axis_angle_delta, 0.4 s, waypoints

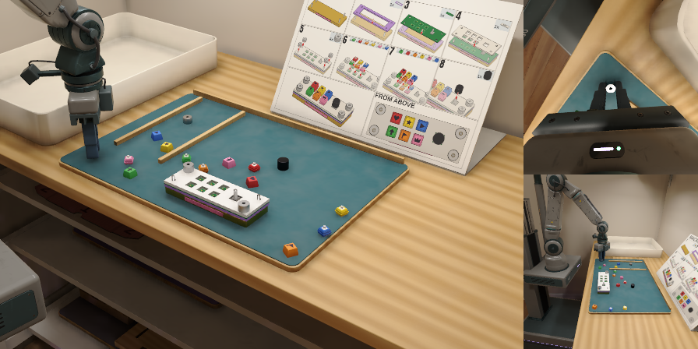R 377 42 806, -1 0 -100, 57 82 0, 17. Camera -167 -991 1428, 58 63 -52, 73 -68 0

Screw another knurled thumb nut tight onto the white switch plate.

position: 0.3 -1.1 2.2; rotation: 0.00 0.01 1.00 5.3; gripper: 1.3
